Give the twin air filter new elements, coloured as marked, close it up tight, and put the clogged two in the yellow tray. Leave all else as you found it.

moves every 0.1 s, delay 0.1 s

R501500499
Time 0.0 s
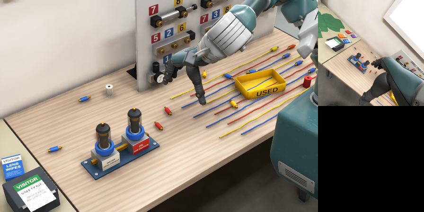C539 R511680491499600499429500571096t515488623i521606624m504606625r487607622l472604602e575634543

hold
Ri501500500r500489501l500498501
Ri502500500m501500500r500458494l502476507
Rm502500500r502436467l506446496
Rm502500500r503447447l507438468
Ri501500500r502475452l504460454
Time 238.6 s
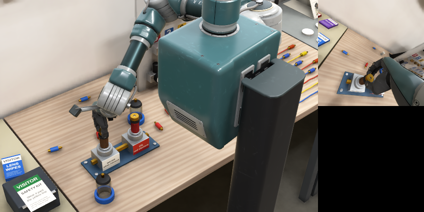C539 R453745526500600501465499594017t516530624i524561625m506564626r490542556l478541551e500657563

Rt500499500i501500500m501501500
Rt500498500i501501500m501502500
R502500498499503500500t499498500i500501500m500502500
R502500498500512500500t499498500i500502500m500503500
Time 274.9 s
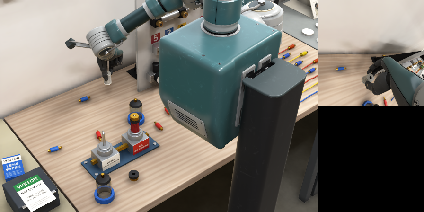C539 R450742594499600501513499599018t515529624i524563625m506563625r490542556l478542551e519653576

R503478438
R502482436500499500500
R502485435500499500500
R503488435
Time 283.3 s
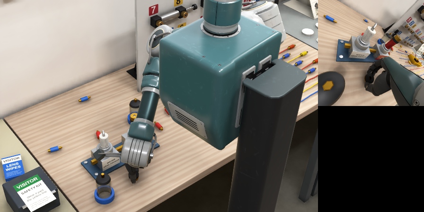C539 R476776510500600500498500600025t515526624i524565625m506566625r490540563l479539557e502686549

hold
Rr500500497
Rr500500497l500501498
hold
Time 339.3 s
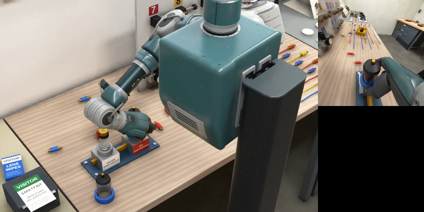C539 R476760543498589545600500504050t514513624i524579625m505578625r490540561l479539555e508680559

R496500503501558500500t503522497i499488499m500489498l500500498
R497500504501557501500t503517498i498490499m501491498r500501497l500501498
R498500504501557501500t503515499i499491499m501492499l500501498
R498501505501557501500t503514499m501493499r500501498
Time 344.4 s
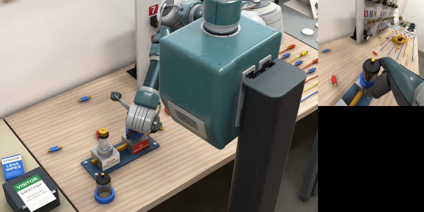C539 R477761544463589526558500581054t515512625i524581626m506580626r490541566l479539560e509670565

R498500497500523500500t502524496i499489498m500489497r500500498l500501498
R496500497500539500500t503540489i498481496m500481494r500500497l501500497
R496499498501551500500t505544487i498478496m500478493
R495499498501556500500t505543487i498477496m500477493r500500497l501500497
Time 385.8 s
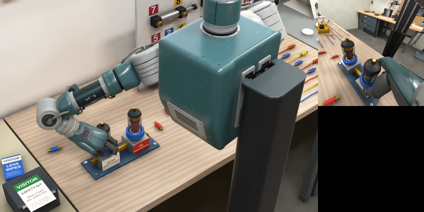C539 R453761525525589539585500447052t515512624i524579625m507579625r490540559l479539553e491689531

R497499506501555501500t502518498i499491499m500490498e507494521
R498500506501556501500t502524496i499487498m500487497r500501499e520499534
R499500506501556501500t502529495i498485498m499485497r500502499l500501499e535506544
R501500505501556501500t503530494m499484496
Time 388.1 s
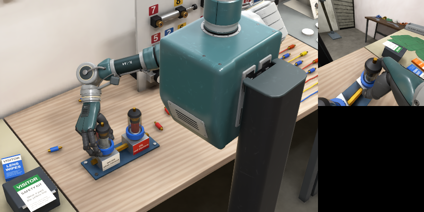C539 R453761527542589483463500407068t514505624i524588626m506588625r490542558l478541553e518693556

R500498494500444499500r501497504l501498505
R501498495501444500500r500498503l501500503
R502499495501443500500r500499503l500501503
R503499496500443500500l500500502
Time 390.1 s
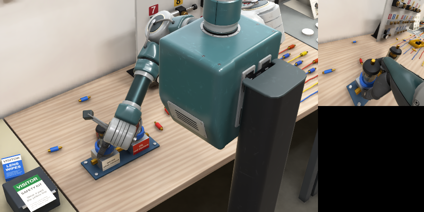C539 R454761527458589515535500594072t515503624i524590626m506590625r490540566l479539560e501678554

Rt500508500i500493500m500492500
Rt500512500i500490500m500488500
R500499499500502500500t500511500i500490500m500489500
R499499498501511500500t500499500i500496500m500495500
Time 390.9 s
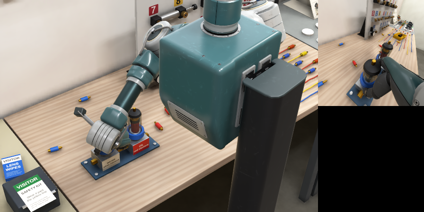C539 R454761526467589531568500574052t514512624i524580626m506579625r490540565l479539559e499683549

R495499497500556500500t506542488i498478495m500478493r500500497e491518468
R495500498501556500500t506539489i498477495m499477493r500500497l501501498e484505471
R495499500501555500500t506535491i498480496m499480495l501501498e482496477
R495499501501555500500t505529494i498484497m499483496r500500497l501501498e485495482
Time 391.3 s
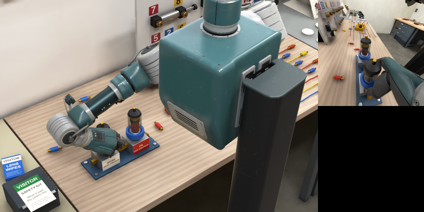C539 R453761526499589546600500503050t513514624i524579625m506579625r490540562l479540556e495691536

R495500502500555501500t504523496i498487498m500486497l500500498e487492489
R496500503501555501500t504518498i499489499m500488498r500501497l500500498e490490497
R496499504501556501500t502515498i499491499m500490498l500500498e497490507
R497500505501556501500t502514498i499492499m500491498r500501497l500501498e507494520
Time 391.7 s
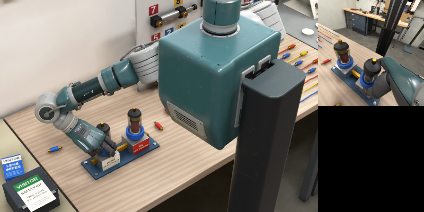C539 R453761526532589533573500432051t515512624i524579626m506578625r490541559l479540553e490688531

R498500506500556501500i499491499m500491498e520499534
R499500506501555501500t502520497i499489498m500488497r500501498e535506544
R500500506501556501500t502526496i499486498m500486497l500501499e550513547
R502500505501556501500t502528495i498485498m500485496r499501499
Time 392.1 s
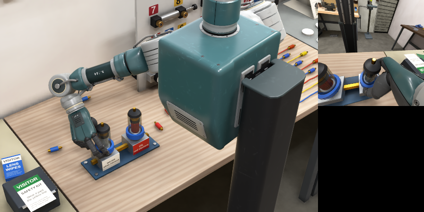C539 R452761526546589502503500400051t515512624i524579625m506578625r490542556l478541552e497688542

R503500505501554501500i498486498r499501499
R503499503501545501500
R503499502500534501500t504527496i499487498
R502499500500519500500t504526496m500486497
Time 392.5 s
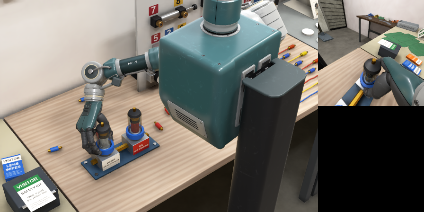C539 R452761527536589472439500421051t513512624i524579626m506578625r490543556l478542551e522694557

Rt505525496
R501500499t504523496i499488498
Rm499487496
Rt503517498i499492499m499490498
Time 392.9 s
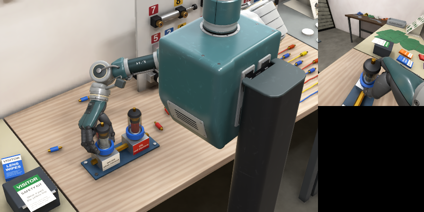C539 R452761527533589468430500428051t513512624i524579626m506578625r490543556l478542551e529695559

Rt501506500i499497500m500497500
Rt500499500i500501500m501500500
Rt500499500i500501500m501501500
R501500499501498500500t500498500i500502500m500502500
R500500498501489500500t500498500i500502500m500502500
R499500497500477500500t500495500i500505500m500506500r500499501l500499501
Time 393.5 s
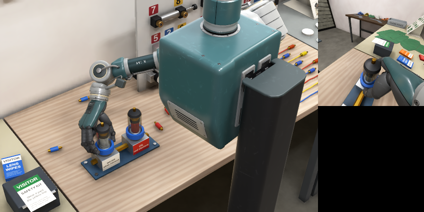C539 R452761527534589469432500427056t513510624i524582626m506581626r490543556l478542551e529695560

R498500496500462500500t501493500i500510500m500510500r500499502l500500503
R498500494500451500500i500508499m500510499r500500505l500499504
R498499494500445500500t502497500i499504500m500505500r500499504l501498506
R500498494500444500500m500500499r500499507l501498504
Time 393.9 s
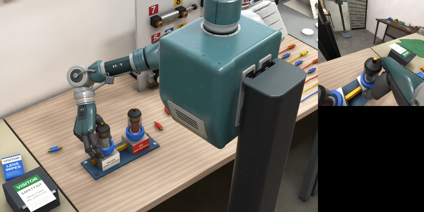C539 R453761527544589487472500404071t514504624i524590626m506590626r490542558l478542553e510691552

R501498495501443500500m500498500
R503498495501443500500i500499500r500499504l500500502
R503498495500444500500r500500502
R504499496500444500500
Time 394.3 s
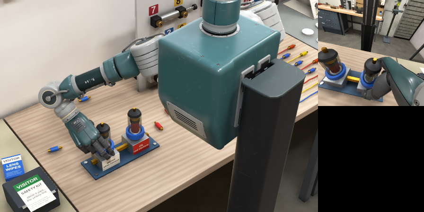C539 R453761526537589526557500418071t515503624i523590626m506590625r490540565l478540558e491685535

R505500497500444500500e498501497
R506500497500444500500l501499501e507507505
R507500498500444500500e517515511
R506499499500445500500e522517514
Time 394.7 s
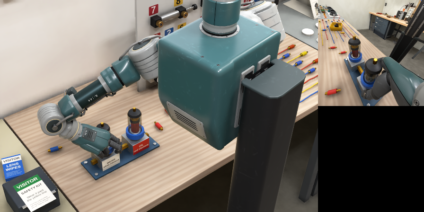C539 R453761526507589545599500483071t515503624i524590626m506590625r490540566l478539559e490686534

R506500500500445500500e526517518
R504499500500445500500e518500525
R504500501501445500500e506477532
R504500503501447500500e500465533
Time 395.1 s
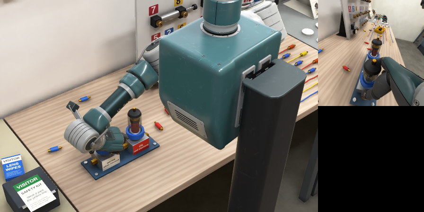C539 R454761526473589536581501558071t515503624i524590626m506590625r490540566l479539560e499690542

R505500503500456499500
R503500501499468499500
R501500499499483500500
R501500499500494500500
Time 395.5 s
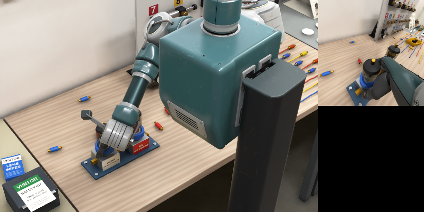C539 R454761527458589516537500593071t515503624i524590626m506590625r490540566l479539560e500679553

R500499498
hold
hold
hold
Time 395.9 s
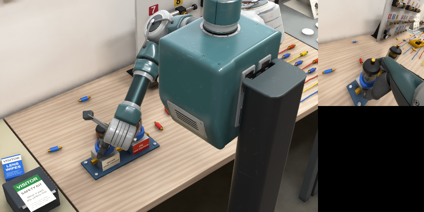C539 R454761526458589516535500594071t515503624i524590626m506590625r490540566l479539560e500677554

R500500499t500506500i500495500m500494500
Rt500511500i500490500m500489500
Rt500512500i500489500m500488500
R500500499500502500500t500504500i500499500m500498500
R500500498500511500500t501516498i499495499m500495498r500500498l500500498
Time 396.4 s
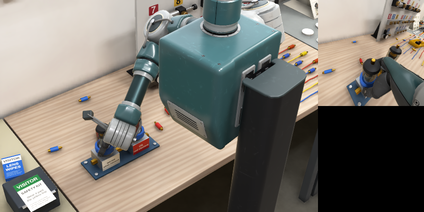C539 R454761526458589516535500594054t515511624i524581626m506580625r490540566l479539560e500678554

R499500497500523500500t503533493i499487498m500487496r500500497
R497499497501538500500t504545487i498479496m499480494l501500497
R495499497501549501500t504542488r500500497l501501497e498532470
R495499498501555501500t505543486i498477495m499478494r500500497e499533466
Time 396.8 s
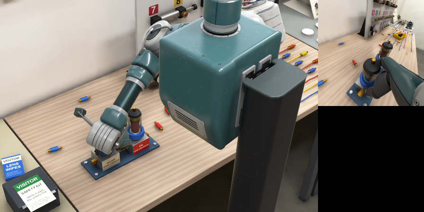C539 R454761526467589530568500573050t514514624i523580625m506579624r490540563l479539557e499683548

R495500499501556500500t506539489i499479496m500479495l501501498e490518467
R495500500501556499500t505534491i499482497m501483496r500500497l500500498e483503472
R495499501501556500500t505529494i500485498m501486497l500500498e483498476
R495500502501556500500t504524496i500488499m500488498r500501497l500500498e487496480
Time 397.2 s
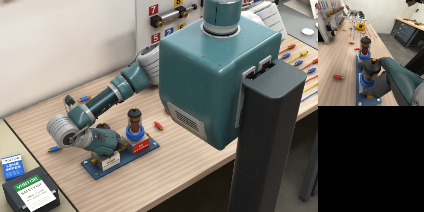C539 R453761525498589545600500504050t514514624i523580625m506579625r490540560l479540554e495691536

R496500503501556500500t503519497i500490499m500490498r500501497l500501498e487491488
R497500504501556500500t502516497i499491499m500491498l500501498e490488497
R497500505501557501500t502516498r500501498e497490508
R498499506500557501500t502520497i499490499m500490498l500501499e507493521
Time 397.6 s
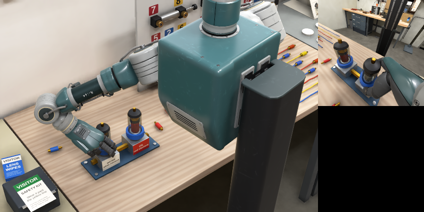C539 R452761525531589534573500432052t514513624i524580625m506579625r490541557l478541552e490688530

R499500506500556501500t503528495i499486498m500486497r500502499e519498535
R500500506500556500500t503531493i499484497m500485496e534503544
R502500505500557500500t504532493
R503500505500557500500t504531493
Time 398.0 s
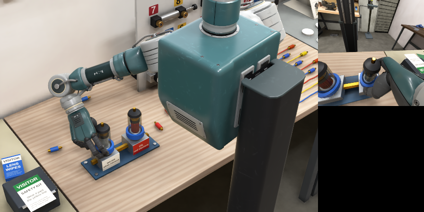C539 R452761526546589502504500400051t514513624i524580625m507579625r490543556l478542551e497687542

R504500504500555500500i498486498m499486497
R504499502500546500500t504530494
R504499500500534500500t504528494i498487498m499487497
R503500499500519500500t505526495m500487497
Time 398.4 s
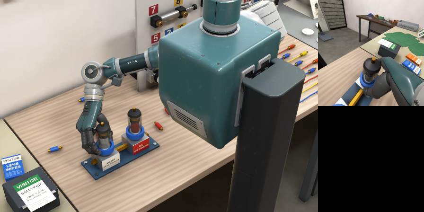C539 R452761527536589472439500421051t513514624i523580625m506579625r490543556l478542551e522693558

Rt505525495i499488498
Rt505524496i500488499m501488498
hold
Rt503518497i500491499m500491498
Rt501506500i499497500m500497500
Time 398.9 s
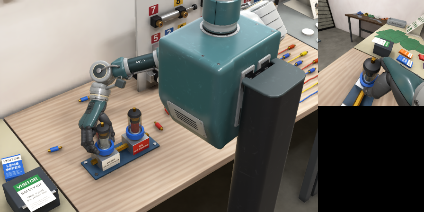C539 R452761528533589468430500428051t514513624i524580625m506579625r490543556l478542551e529694561

Rt500499500i499500500m499500500
Rt500499500i499501500m500501500
R501500497500498500500t500499500i500502500m500502500
R500500497500488500500t501498500i500503500m500503500
R499500496501475500500t501494500i500506500m500506500r500499501l500499501
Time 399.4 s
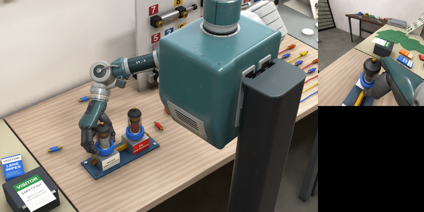C539 R452761527534589469432500427056t513511624i523582626m505581625r490543556l478542551e528694560

R498500496501458500500t501491500i501508500m501511500r500499502
R497500495500446500500t501494500i501505500m501507500r500498506l501498505
R498499494500440500500m501503500r500499504l501499503
R500498494500439500500t501500500r500497505l500500504
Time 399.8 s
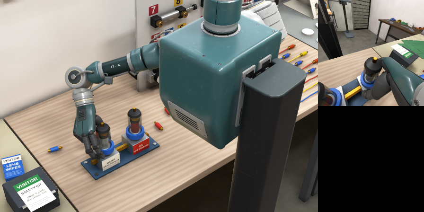C539 R452762527545589493487500401072t514503624i523589626m506591625r490541559l478540554e508690552

R503497495500439500500r500498503l500499504
R504498496501439500500r500499503
R504499496501438500500r500500502l501499503
R505499497500438500500e496501491
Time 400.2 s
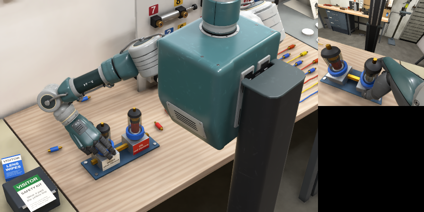C539 R453762526534589530566500425071t515503624i524589626m506590625r490539564l478539558e490685534

R506499497500438500500r500500502e507509502
R507500498500439500500r500501501e516515510
R507500499500440500500e522518515
R507500500500440500500r500501501e528517522
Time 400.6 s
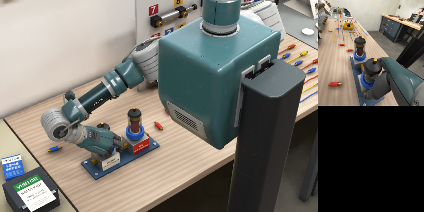C539 R453761526499589545600500503071t515503624i524589626m506590625r491540565l479539559e492687535

R505499501501440501500e516494530
R504499502501442501500e502470534
R504500503500452499500e498466529
R504501502500465498500e501476521
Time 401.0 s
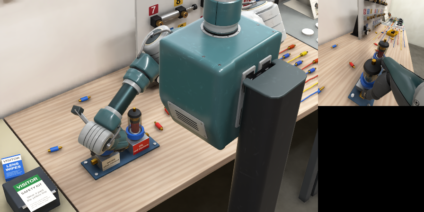C539 R454761526465589530565501576071t515503624i524589626m506590625r491540566l479539559e499685546

R502500500500481499500
R500499499500493500500
hold
R500500498
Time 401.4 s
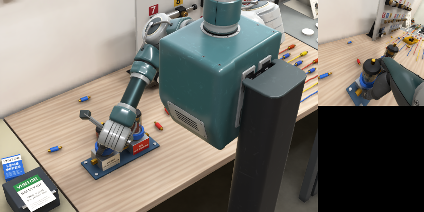C539 R454761527459589520545500589071t515503624i524589626m506590625r491540566l479539559e499679552

hold
hold
Rt500506500i500495500m500494500
Rt500512500i500490500m500489500
Rt500512500i500489500m500488500
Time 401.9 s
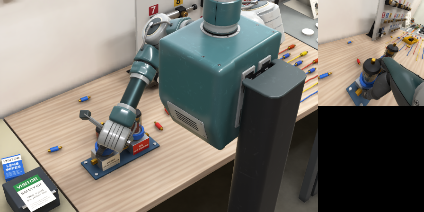C539 R454761526460589520545500589066t515506624i524587626m506587625r491540566l479539559e499679552

R500499499500502500500t500504500i500499500m500498500
R499499499500512500500t501517498i499494499m500494498r499500498l500500499
R498500498500524500500t503535493i499486498m499487496r500500497l500500497
R496500497501540500500t505545487i498479496m499481494l501500497
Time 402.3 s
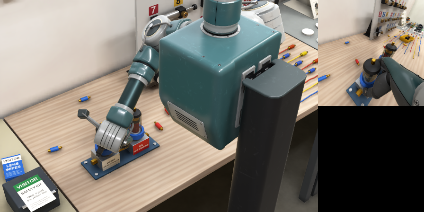C539 R454761526462589524554501584053t513512624i523581625m506580625r490540565l479539559e499680551

R495499497501552501500r500500497e502535467
R495500498501558500500t506543486i498477495m500478494r500500497l501501497e497528465
R496500499501559500500t506538489i498477496m500479495e488511469
R495500500501559500500t506534491i498481497m500483496r500500497e483500474
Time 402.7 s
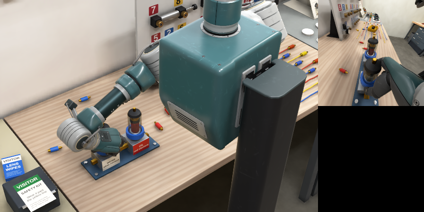C539 R453761526487589543596500527050t513515624i524581625m506580625r490540562l479539555e498691539

R495500501501560500500t505528494i498484498m500485497r500500497l500500498e484495479
R496500503500560500500t504522496i499487499m501488498l500500498e486491486
R497500504500559500500t503519497i499489499m501490498r500501497l500500498e490488497
R497500504501559501500t503516498i499490499m501491499l500501498e497490509
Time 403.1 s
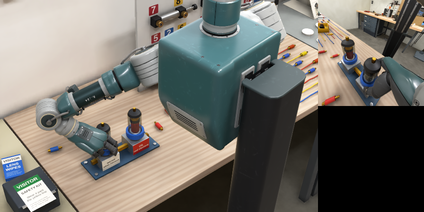C539 R453761526520589541590500456051t514514624i524581626m506580625r491540559l479540553e491689530

R498500505501559501500e509495523
R499500506501560501500t502521497i499488498m500489498r499501499e524499539
R500500506500557500500t503526495i498486498m499487497l500501500e537504546
R501500504500544500500t504530494i498484498m499486497r499502499
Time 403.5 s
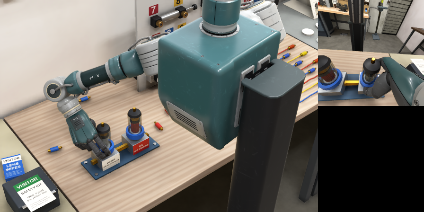C539 R452761526545589509518500402051t513513624i524580625m507580625r490541557l479541551e494687538

R502499503500529501500t505529494
R501500501500515501500
R501500500500506500500t507528494m500485496
hold
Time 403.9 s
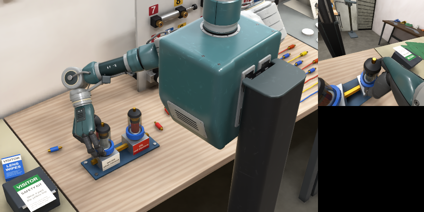C539 R452761527545589492482500402051t511514624i524580626m506580626r490543556l478542551e506690550

Rt508526495i498485497m500486496
R501500499500503500500
R501500500500515500500t508524496i498486498m499487497
R502500501500526500500i498487498
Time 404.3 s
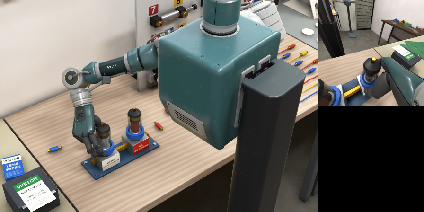C539 R452761527545589491480500402051t512514624i524580625m507580625r490543556l478542551e507690550

R502500501500522500500m499488497
hold
R500500499t511523496
Rt512524496i498486498m499486496
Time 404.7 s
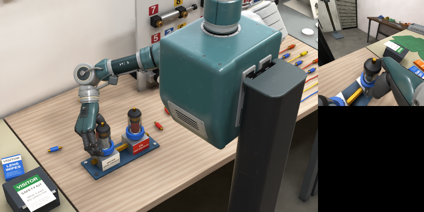C539 R453761527542589481458500409051t510515624i524580625m507580626r490543556l478542551e515692556

R500500499500504501500
R501500500500517501500t513525495m499485496
R502500500500529500500
R502500500499524500500
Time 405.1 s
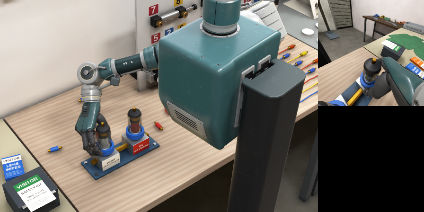C539 R452761527539589476447501415050t510514624i525580626m507580625r490543556l478542551e519692557

R501500499499512500500t515526496i497486498
R499500499t519524496
hold
Rt514517498i497490498m498489497
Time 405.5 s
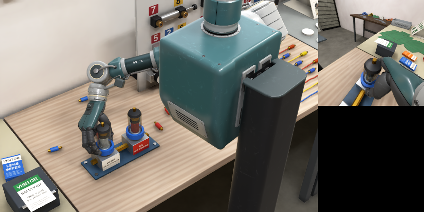C539 R453761527535589471436501423050t507515623i525580626m507581626r490543556l478542551e526694560

Rt505506500i499497499m499496499
Rt499500500i500501500m500501500
Rt500499500i500501500m500501500
Rt501498500i500502500m500502500
Rt501498500i500502500m500502500
